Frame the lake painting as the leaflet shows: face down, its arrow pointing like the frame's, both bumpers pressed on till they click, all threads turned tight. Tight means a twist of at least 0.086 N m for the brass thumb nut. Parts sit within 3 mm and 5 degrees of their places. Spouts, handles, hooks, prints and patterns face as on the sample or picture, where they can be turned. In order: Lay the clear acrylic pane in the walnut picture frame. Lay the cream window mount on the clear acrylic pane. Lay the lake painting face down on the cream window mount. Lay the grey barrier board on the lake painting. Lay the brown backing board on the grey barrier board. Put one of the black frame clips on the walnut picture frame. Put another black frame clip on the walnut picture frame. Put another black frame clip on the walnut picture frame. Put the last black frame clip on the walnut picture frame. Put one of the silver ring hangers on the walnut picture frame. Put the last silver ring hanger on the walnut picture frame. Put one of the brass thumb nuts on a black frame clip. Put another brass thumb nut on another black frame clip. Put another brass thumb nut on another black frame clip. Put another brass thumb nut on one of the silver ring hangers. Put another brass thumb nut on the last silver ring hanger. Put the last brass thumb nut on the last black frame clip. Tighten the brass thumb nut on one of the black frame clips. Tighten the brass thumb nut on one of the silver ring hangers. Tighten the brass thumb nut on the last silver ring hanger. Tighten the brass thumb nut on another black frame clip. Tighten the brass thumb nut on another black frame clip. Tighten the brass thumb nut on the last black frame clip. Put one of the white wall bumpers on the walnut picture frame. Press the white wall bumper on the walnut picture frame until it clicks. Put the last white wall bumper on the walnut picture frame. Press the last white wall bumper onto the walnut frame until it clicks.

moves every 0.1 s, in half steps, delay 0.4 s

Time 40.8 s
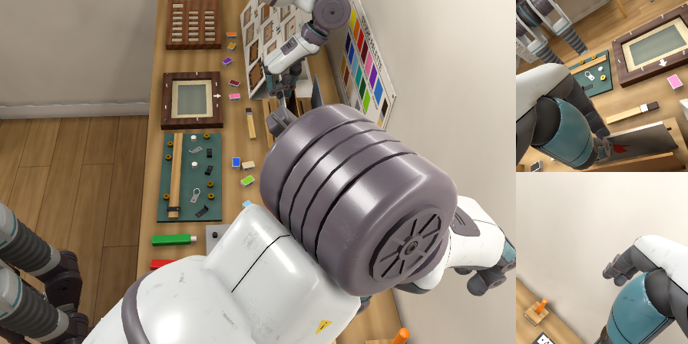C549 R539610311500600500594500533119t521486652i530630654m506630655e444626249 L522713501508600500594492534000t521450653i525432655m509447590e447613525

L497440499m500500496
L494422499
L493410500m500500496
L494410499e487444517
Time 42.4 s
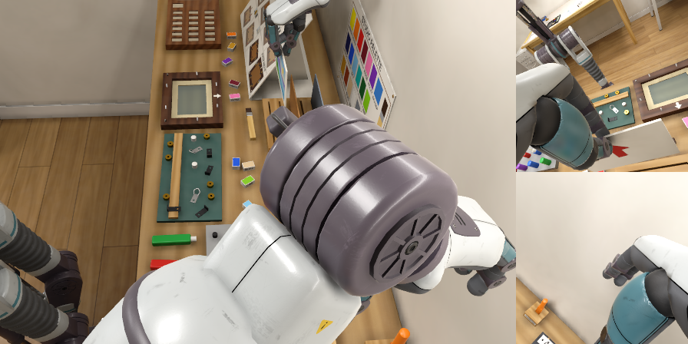C549 R539610311500600500594500533119t521486652i530630654m506630655e444626249 L519681500498600500594502533000t521450653i525432655m509444579e444596529

L450496484482546483500
L457504496483550480500e449490543
L462514507486552481500e450494540
L469522519487552480500e451502539
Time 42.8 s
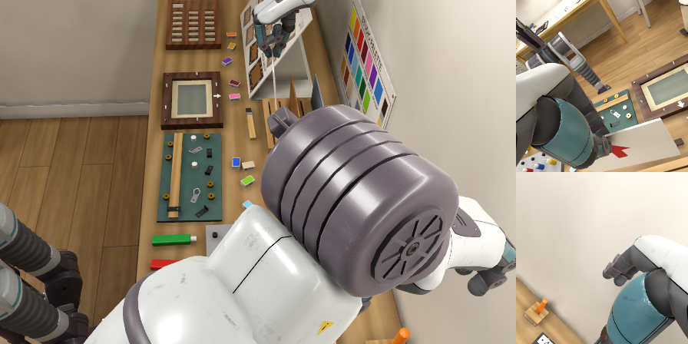C549 R539610311500600500594500533119t521486652i530630654m506630655e444626249 L511680495505600493598496517000t521448652i525432655m509444580e436592538

L476530526489552479500
L483532534492554479500
L490530537493554481500
L490534537495554484500
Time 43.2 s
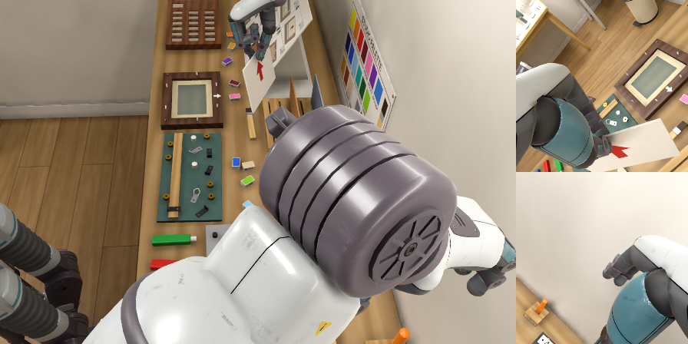C549 R539610311500600501594500533119t521486652i530630654m506630655e444626249 L502681494514596477596481480000t521448652i525432655m509444579e425592547

L490536537497556488500
L491534536498556489500e472504515
L490532534499556494500
L488532533498556497500
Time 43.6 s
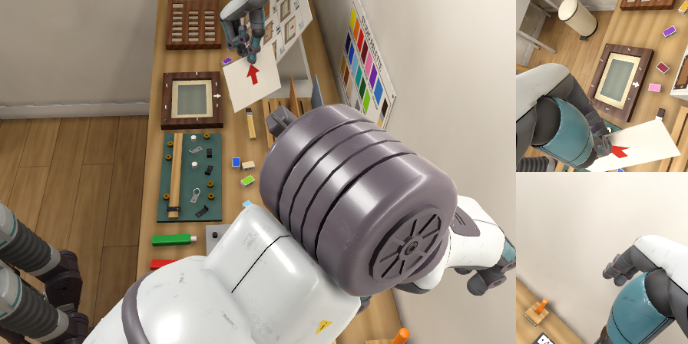C549 R539610311500600500594500533119t521486652i530630654m506630655e444626249 L498688501516592464577466446000t521448652i525432655m509444579e415595554

L486536530498558501500
L485532528498558504500
L483528527497556507500
L481528523495556510500e495502503
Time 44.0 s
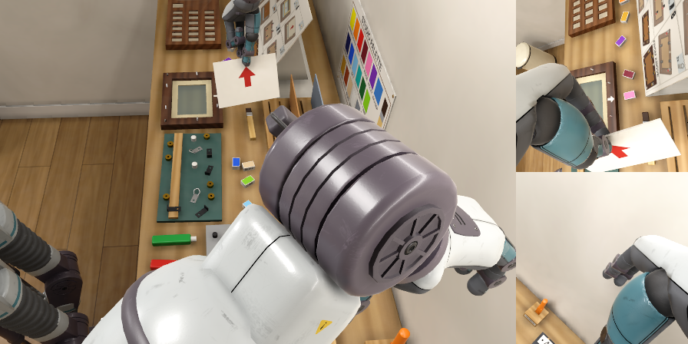C549 R539609311500600500594500533119t521486652i530630654m506630655e444626249 L496695509504590457545460420000t521448652i525432655m509444579e410597557

L479528520493556511500e498502501
L478528518493556511500e498504501
L477528516491556512500
L473526514490556513500
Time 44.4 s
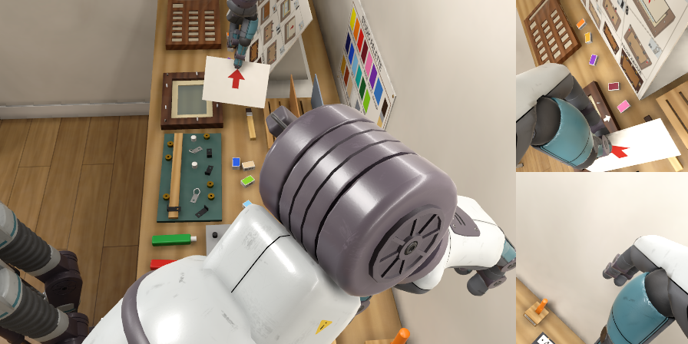C549 R539610311500600500594500533119t521486652i530630654m506630655e444626249 L491702515481588458509459409000t521448652i525432655m509444579e408599558

L471526513488554515500
L470524512485554514500t505472487
L469524510483554510500
L466522509482554509500
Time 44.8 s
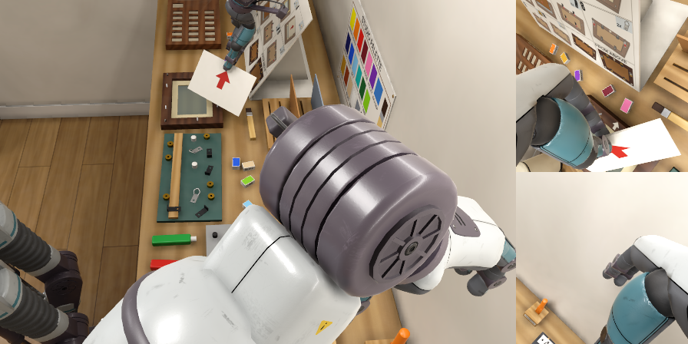C549 R539610311500600500594500533119t521486652i530630654m506630655e444626249 L485708519455582466475452416000t521448652i525432655m509444579e407600559

L465522508482552509500e482506509
L465520505483548506500e482504509
L470516504483542503500e477506509
L477512505488530503500e481506507
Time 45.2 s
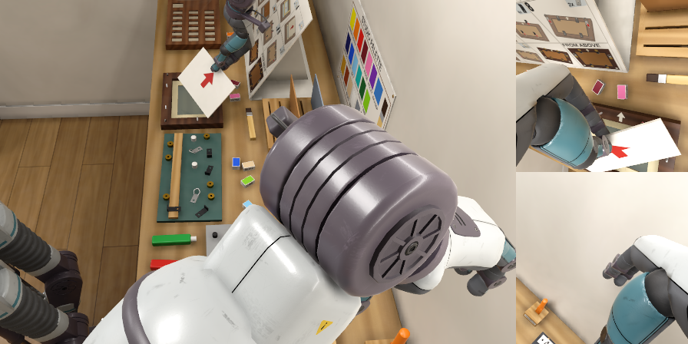C549 R539610311500600500594500533119t521486652i530630654m506630655e444626249 L478713522436574480450440438000t521448652i525432655m509444579e405603560

L485508502493518500500e489504505
L493504500496508500500
hold
hold
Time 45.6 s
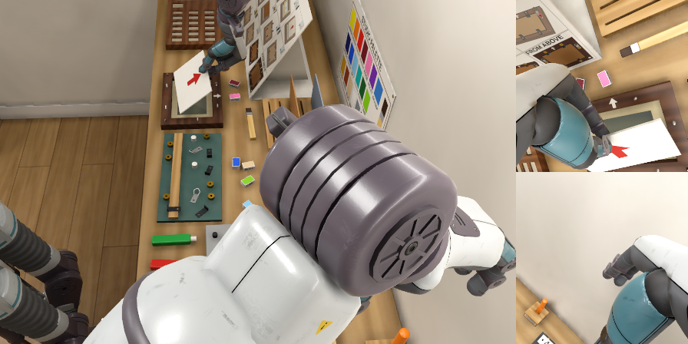C549 R539610311500600500594500533119t521486652i530630654m506630655e444626249 L470717524428569495436431466000t521448652i525432655m509444579e401604562

hold
L497508499504500500500
L496516498508500498500
L496520498508500498500
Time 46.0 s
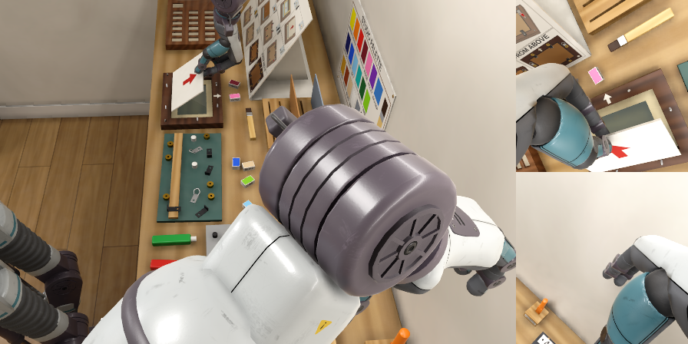C549 R539610311500600500594500533119t521486652i530630654m506630655e444626249 L469717524427569497435430472000t521448652i525432655m509444579e400604562

L497518499506500499500
L496514498
L498512497502500499500
L499508498
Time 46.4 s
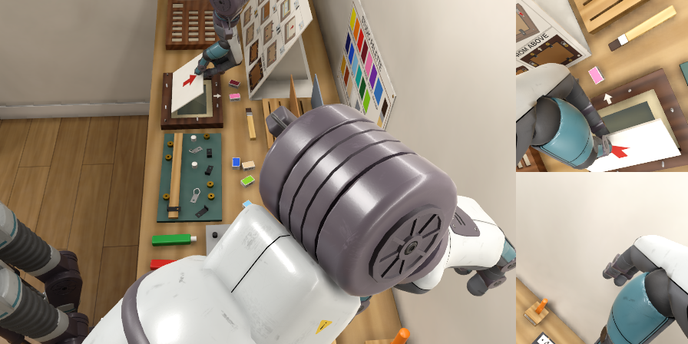C549 R539610311500600500594500533119t521486652i530630654m506630655e444626249 L468720524428570499434431469000t521448652i525432655m509444579e401605562

L497508499497500499500
L497510502494500499500
L496512505494500499500t504478491i504523490
L497508502496500500500t501493497i501508497
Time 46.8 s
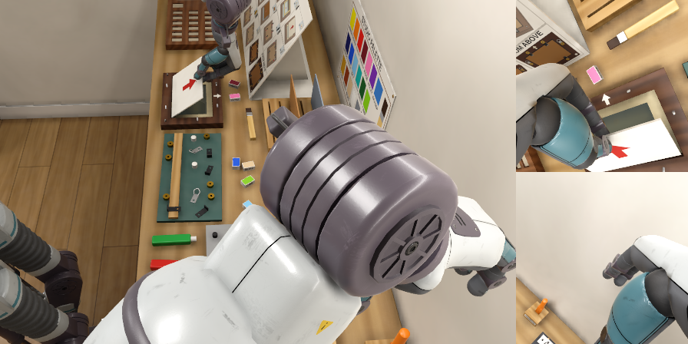C549 R539610311500600500594500533119t521486652i530630654m506630655e444626249 L468723524429570501433433468000t521448652i525432655m509444579e402606561

L496504500t500501500i499500500
Li497499500
Lt500501500i499499500
L498500501501500497500
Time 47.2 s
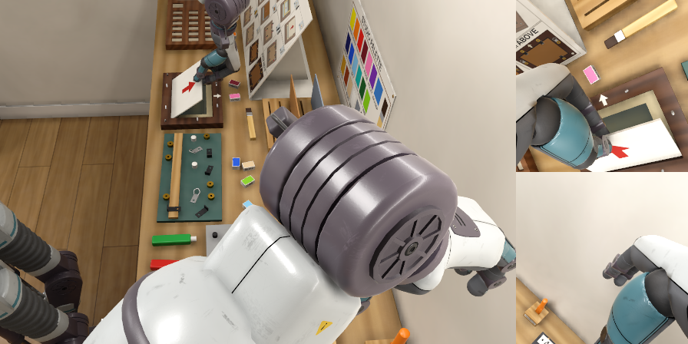C549 R539610311500600500594500533119t521486652i530630654m506630655e444626249 L467725524429570499433432470000t522448652i528432655m509444579e400608562

Lt500503500i499498499
Lt500508500i499493499m500501503
L501500502501500497500t500513500i498489499m500503505
L503496501501500490500t501509500i499492500m500501510
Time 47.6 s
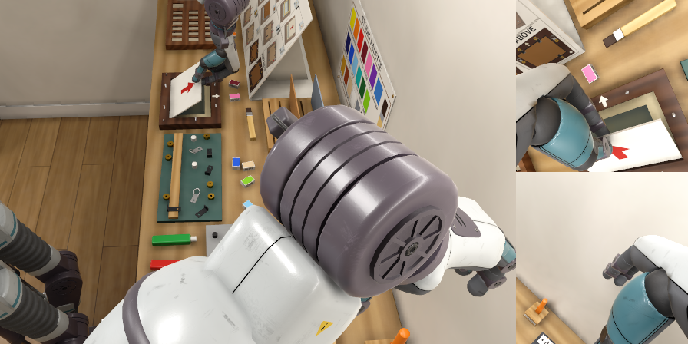C549 R539610310500600500594500533119t521486652i530630654m506630655e444626249 L467725524429570498433432470000t521451653i525430655m509444579e400608562

L504492500501500486500
L504492500501500483500t500501501i500500501m500499506
L504496500501500483500
L507510500501500483500m500500503
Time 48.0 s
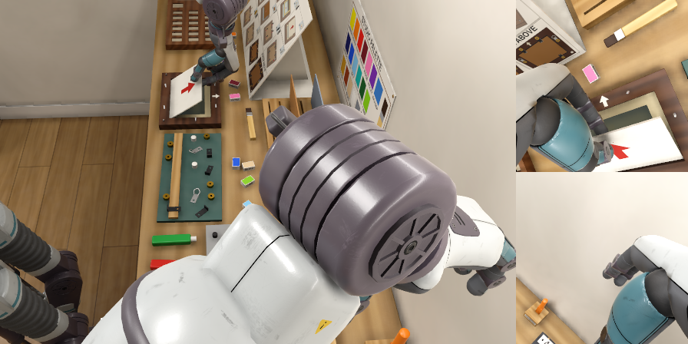C549 R539610311500600500594500533119t521486652i530630654m506630655e444626249 L467725525431572499431434470005t521460653i523422654m509446583e398608563

L511522498501500483500m500500503
L512530500502500487500
L513532502499500491500
L510532501499500491500
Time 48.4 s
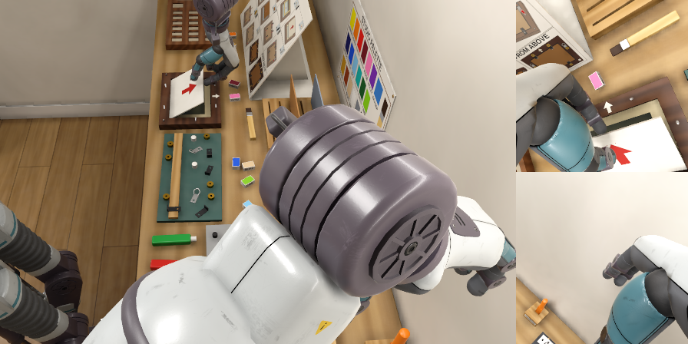C549 R539610311500600500594500533119t521486652i530630654m506630655e444626249 L469724525441580499424443470009t521463653i523420655m509446590e392607565

L508524502502500487500i500501500e498506501
L506506501503500482500e480500505
L503488501503500475500i500501500
L496474500502500468500
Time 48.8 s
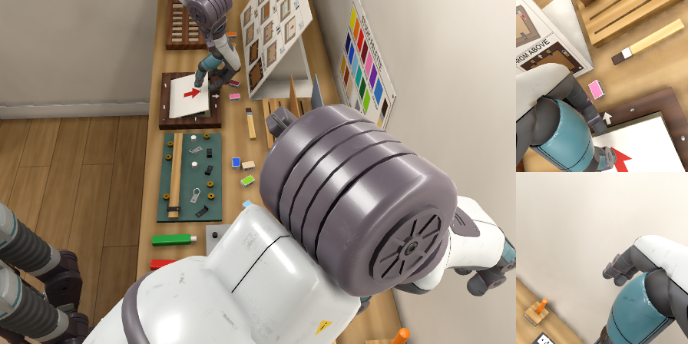C549 R539610311500600500594500533119t521486652i530630654m506630655e444626249 L472731524448585499419450470009t521463654i523420655m509446593e392611565

L488468500502500468500
L491468501502500473500
L494476499500500481500
L497490499499500491500
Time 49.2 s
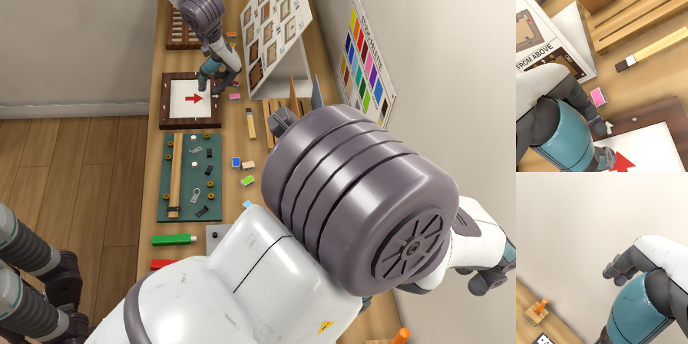C549 R539609311500600500594500533119t521486652i530630654m506630655e444626249 L474731525462592501412464469009t521463654i523421655m509446593e384611567

hold
hold
L500500500
L502498499t500497500i500503500
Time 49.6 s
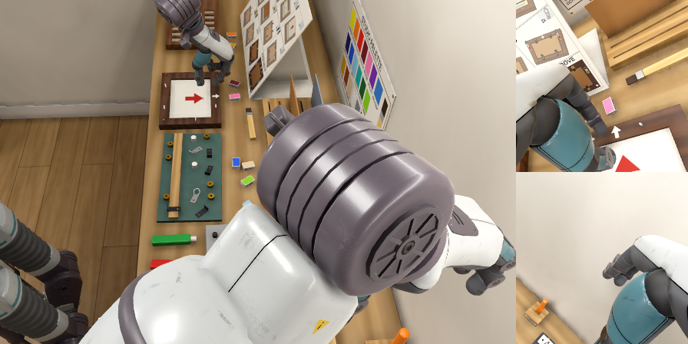C549 R539610311500600500594500533119t521486652i530630654m506630655e444626249 L472726525479598501407480469009t521463654i523421655m509446593e373611570

L510494496t501496499i501504499
L524490493t501486496i502514496m500500498
L544480484501500497500t500499500i500502500m499500500
L564470477501500494500t501490497i501509497m500500498e551490492
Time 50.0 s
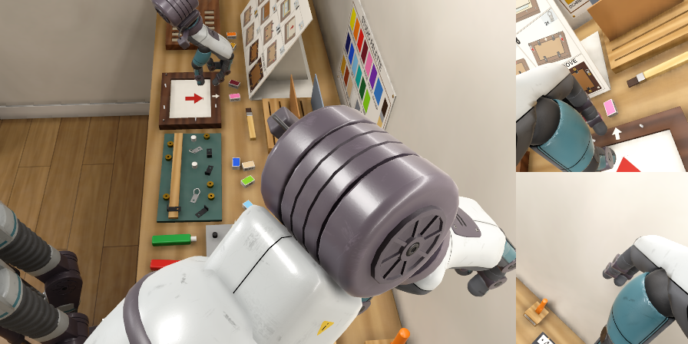C549 R539610311500600500594500533119t521486652i530630654m506630655e444626249 L473726524479598501407480469009t521462654i523421655m509446593e373611570

L576464475500498493500t502484494i503515494m500500496e560490487
L584460472499498491500t500502501i500498501m500500501e561490484
L590454471500500488500t500498500i500502500m500500499
L587458470502500487500t499508503i498492503m500500504
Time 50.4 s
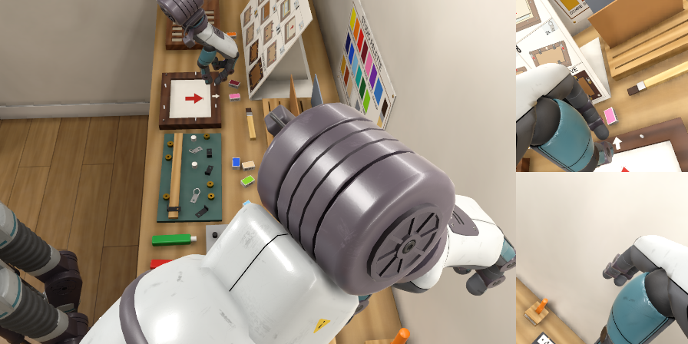C549 R539610311500600500594500533119t521486652i530630654m506630655e444626249 L480722522480598501407482469000t522455652i524430654m508446592e381609568

L587464470502498487500m500500502
L591464472501500486500i499493502
L593470471501500486500
L593476471499498484500
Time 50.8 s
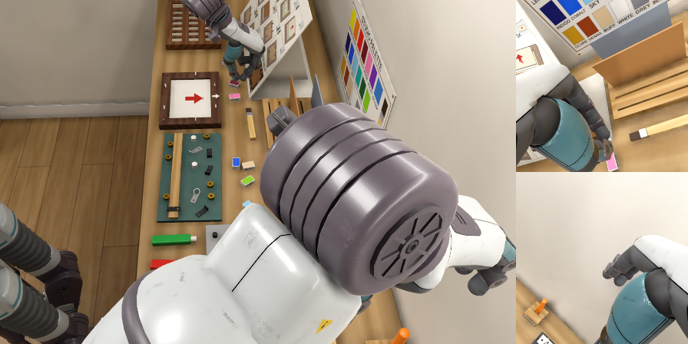C549 R539610311500600500594500533119t521486652i530630654m506630655e444626249 L499713516487599501406488468000t522452651i525433653m508446591e394608564

L594484473499498484500e561506470
L593494476501500486500
L587502477502500487500
L573510481500500488500
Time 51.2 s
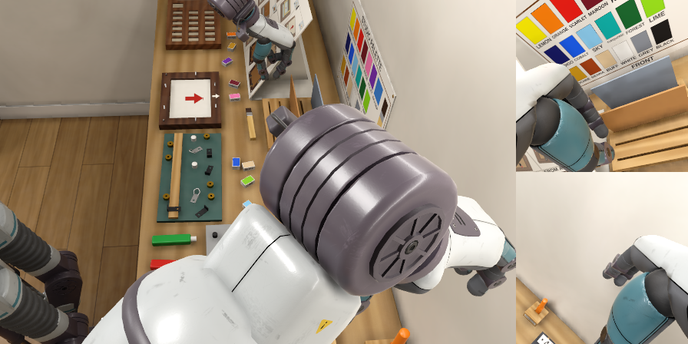C549 R539610311500600500594500533119t521486652i530630654m506630655e444626249 L519706509497600501405498467001t521458653i524426655m508446593e407609559

L554510488499500491500
L532508495500500493500
L513504499
hold
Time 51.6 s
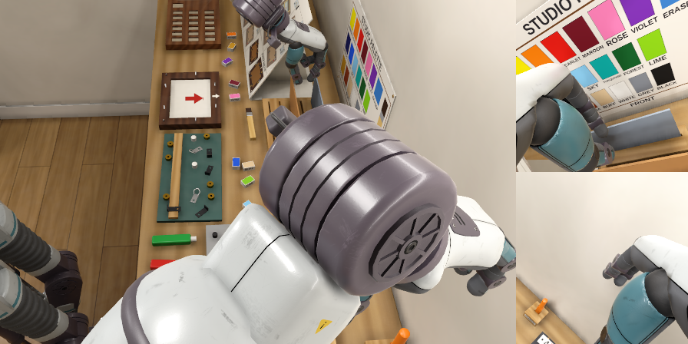C549 R539610311500600500594500533119t521486652i530630654m506630655e444626249 L539705503506600501406506467002t521458653i524426655m508446593e420611551

hold
hold
hold
hold
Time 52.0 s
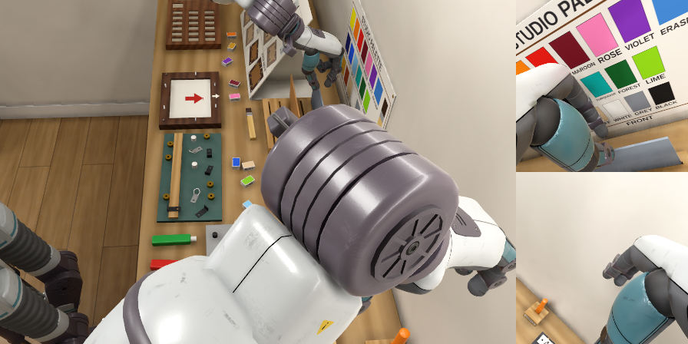C549 R539610311500600500594500533119t521486652i530630654m506630655e444626249 L545707502510600501406510467002t521458653i524426655m508446593e422613549

L500508500
L501516502
L501524502500498500500
L504528502
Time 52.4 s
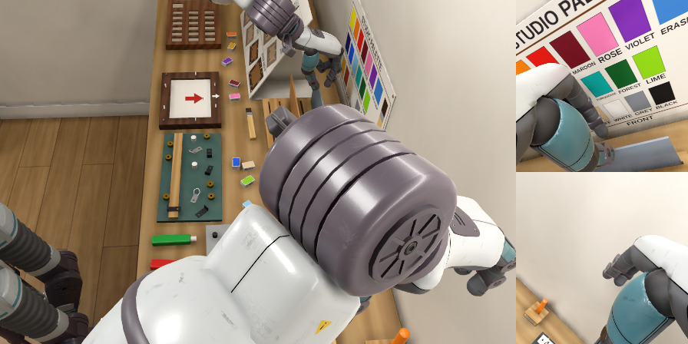C549 R539610311500600500594500533119t521486652i530630654m506630655e444626249 L545707502510599501406510467002t521458653i524426655m508446593e422613549

L503526501
L502520499
L500516500
L498514501
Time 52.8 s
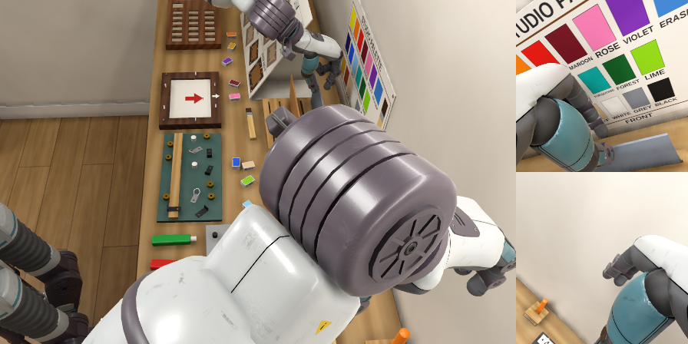C549 R539610311500600500594500533119t521486652i530630654m506630655e444626249 L545711502510599501406510466002t521458653i524426655m508446593e423616548

L498512501
L500508500
hold
hold
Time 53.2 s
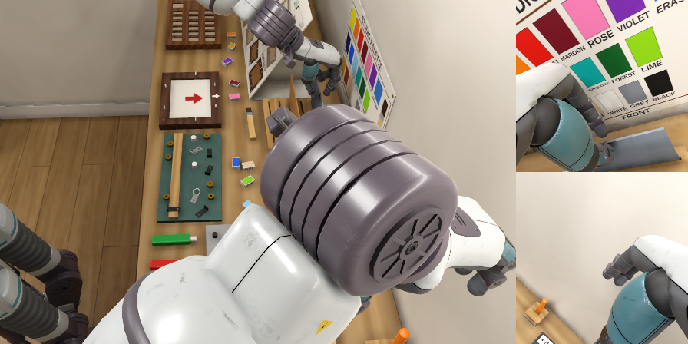C549 R539610311500600500594500533119t521486652i530630654m506630655e444626249 L546715502510599501406510466002t521458653i524426655m508446593e423619547

Lt500497500i500502500
L500500500t500494500i500505500
Li501506500
Lt500494500i501506500
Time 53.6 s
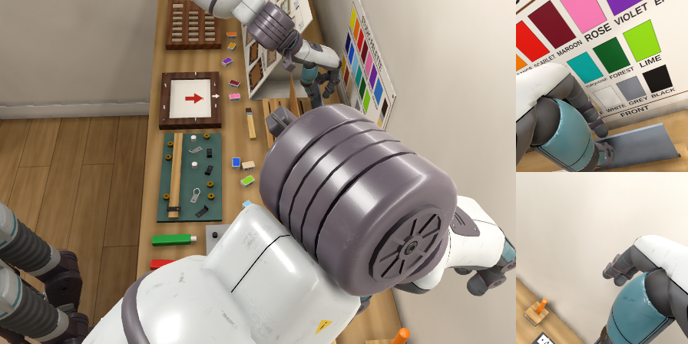C549 R539610311500600500594500533119t521486652i530630654m506630655e444626249 L546717502510599501406510466002t521458653i524426655m508446593e423619547

Lt500495500i501506500
L500496500t501489496i502512496m500500498
L500492500t503478491i504523490m500501496
L500484500t504469485i506531484
L500474500m500500496
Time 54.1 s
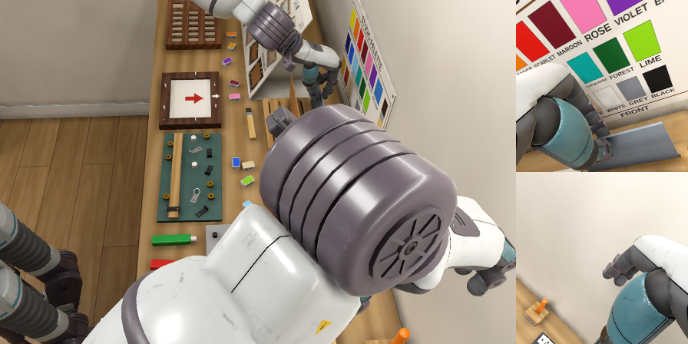C549 R539610311500600500594500533119t521486652i530630654m506630655e444626249 L546717502510599501406510466000t521452654i525431656m508446593e423619547

L500460500t504469486i506531485m500500496
L500448500m500500496e496466509
L499430498t505469486m500500496e493456511
L500416500e490452511
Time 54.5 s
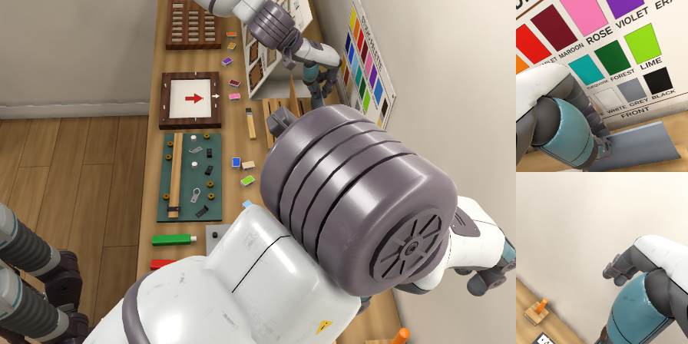C549 R539610311500600500594500533119t521486652i530630654m506630655e444626249 L546714502510599501406510466000t521450653i525434655m508447589e423617548

L500408500m500500496e487450510
L500416500498500501500e491454508
L499436498m500500497
L500456500m500499498
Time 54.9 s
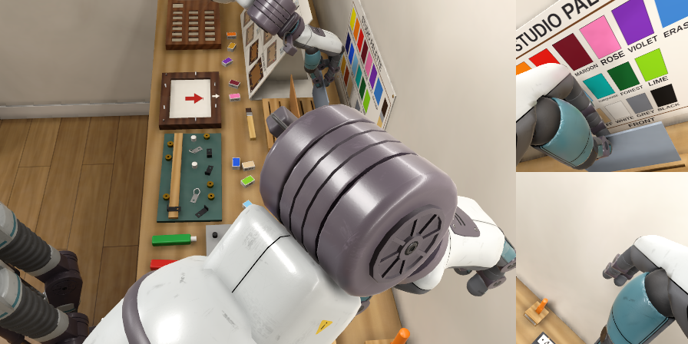C549 R539610311500600500594500533119t521486652i530630654m506630655e444626249 L546701502511599501406510466000t521449653i525434655m508446584e421609550

L503478501
Lm500498498
hold
hold
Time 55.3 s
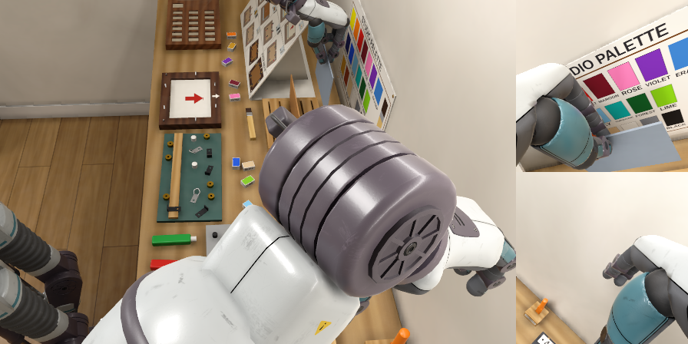C549 R539610311500600500594500533119t521486652i530630654m506630655e444626249 L545685502511599501406510466000t521449653i525434655m508446581e419601552

L487498498499500503500
L474496495500500507500
L454496493500500512500
L434498491498500515500
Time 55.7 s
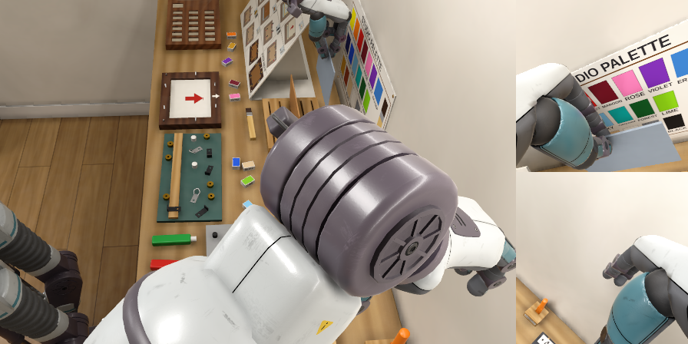C549 R539610311500600500594500533119t521486652i530630654m506630655e444626249 L546683502510599501406510466000t521449653i525434655m508444579e420601552

L418510496498500520500
L411522503497500523500e465488519
L410538511497500525500e467494518
L415548519497500525500e467502518
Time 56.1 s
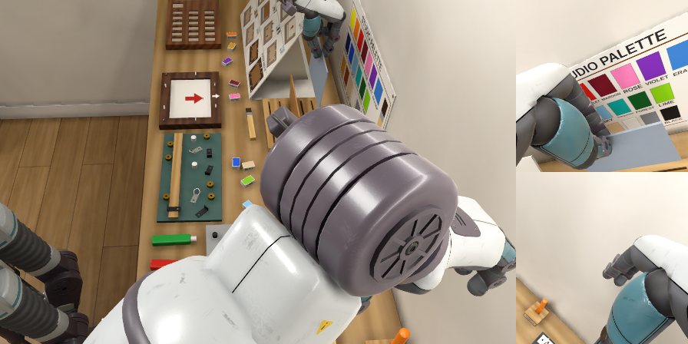C549 R539610311500600500594500533119t521486652i530630654m506630655e444626249 L538683501504600500406504466000t521449653i525434655m508444579e415599554

L420556526497500525500
L423558531498500527500
L425558534497500530500
L425558534498500532500t506470486
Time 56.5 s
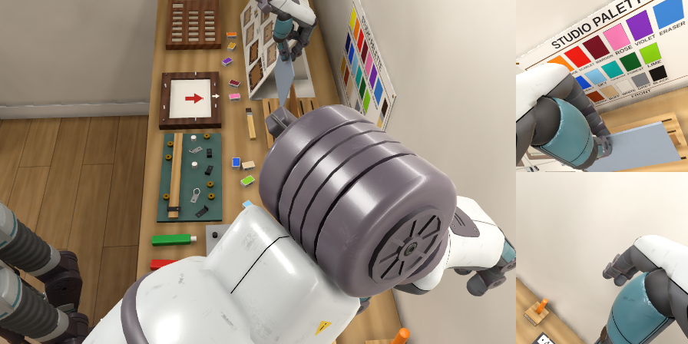C549 R539610311500600500594500533119t521486652i530630654m506630655e444626249 L518689503488599499407488466000t521449653i525434655m508444579e408598559

L424558537498500532500
L423554538498500532500
L420548538499502533500e486506504
L419544536499502533500e489504505
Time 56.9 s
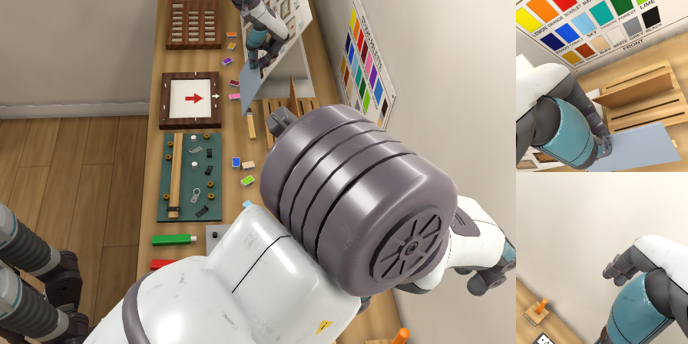C549 R539610311500600500594500533119t521486652i530630654m506630655e444626249 L500701510468595497411469466000t521449653i525434655m508444579e402601562

L425536534499500529500e489506505
L432532527498500527500
R500498500 L454516521500500519500
L471510513500500512500
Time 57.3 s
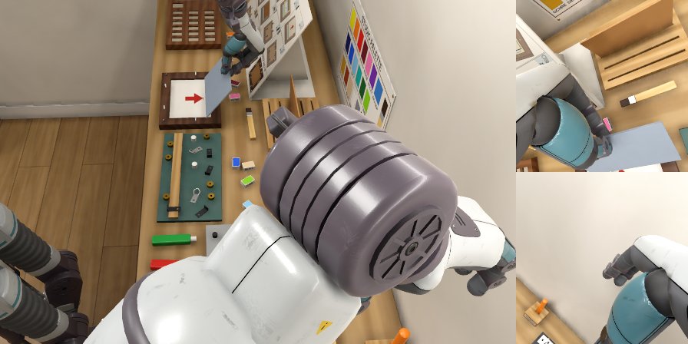C549 R539609311500600500594500533119t521486652i530630654m506630655e444626249 L482712518447584497421449467000t521449653i525434655m508444579e398603563

L485506507
hold
hold
L502508499503500501500
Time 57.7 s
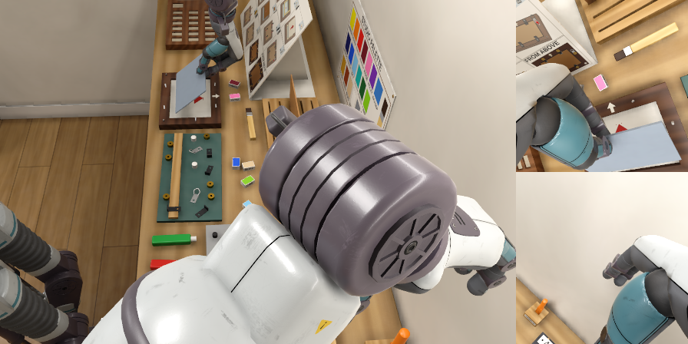C549 R539610311500600500594500533119t521486652i530630654m506630655e444626249 L469717524433574497430436467000t521449653i525434655m508444579e396605564

L499518498506502501500
L497522499
L499518498503500501500
L499512498
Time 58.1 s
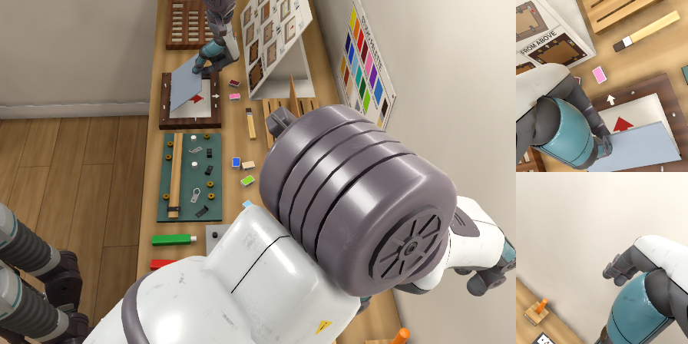C549 R539610311500600500594500533119t521486652i530630654m506630655e444626249 L467718524432573497431435467000t521449653i525434655m508444579e396605564

L498508497
hold
L499504498497500499500
L498508501494500499500
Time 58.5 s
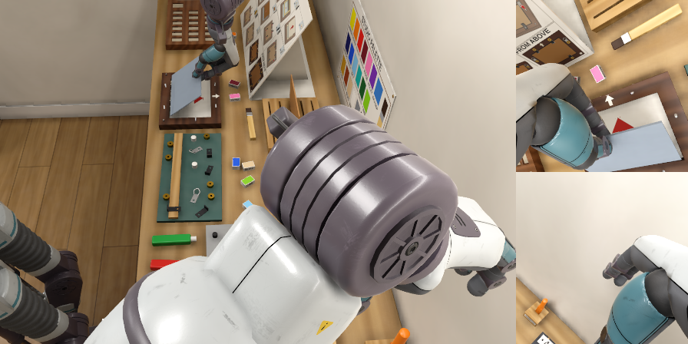C549 R539610311500600500594500533119t521486652i530630654m506630655e444626249 L467722524432573499432435466000t521449653i525434655m508444579e398607563

L498510504494500499500t505477491i504524490
L496504505t501492497i501508497
L497500502498500501500t500501500i499500500
L497500499i500499500
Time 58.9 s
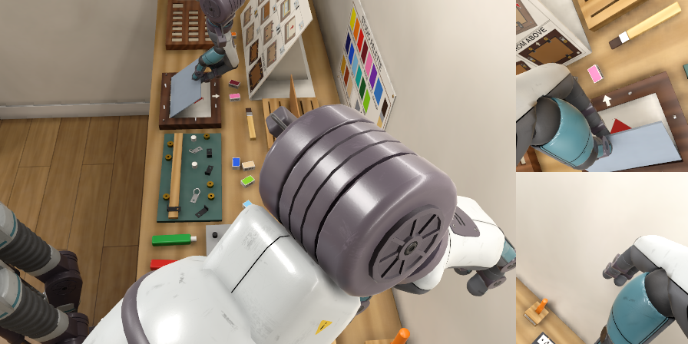C549 R539610311500600500594500533119t521486652i530630654m506630655e444626249 L467723524432573498431435467000t521449653i525434655m508444579e397608563

L497502499500500500500i500499500
Lt501500500
L498502501501500497500t501503500i500498499
Lt501508500i499494499m500501504
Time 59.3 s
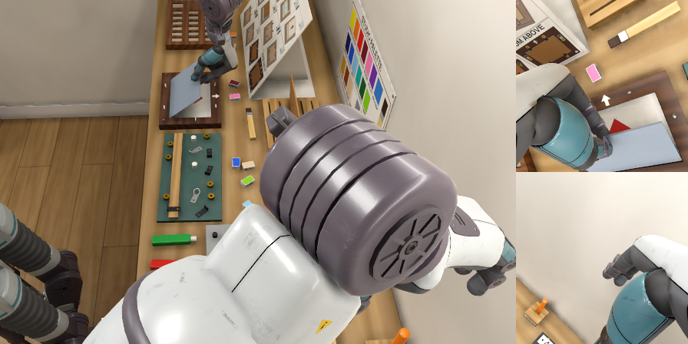C549 R539610311500600500594500533119t521486652i530630654m506630655e444626249 L466724524432573496432434468000t521451653i525432655m508444579e396608564

L498500501500500496500t500513500i498489499m500503505
L501496502499500491500t500509500i498491500m500501506
L503494501501500486500t500504500i499496500m500502506
L506494499501500483500m500499508
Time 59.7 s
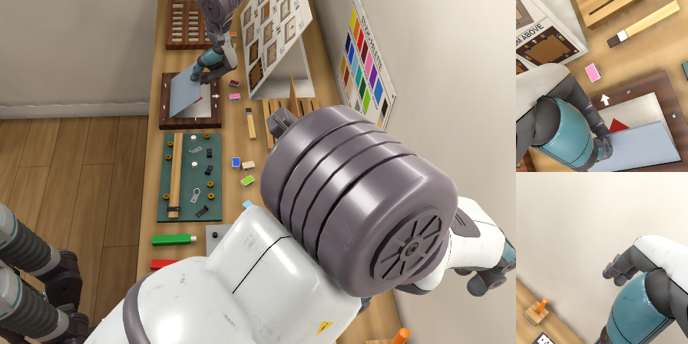C549 R539610311500600500594500533119t521486652i530630654m506630655e444626249 L466724524433574497431435468000t521453653i525430655m508444579e395608564

L508500498501500483500i500501500
L510512501501500486500
L512524500501500490500m500500503
L512532500500500493500m500500502
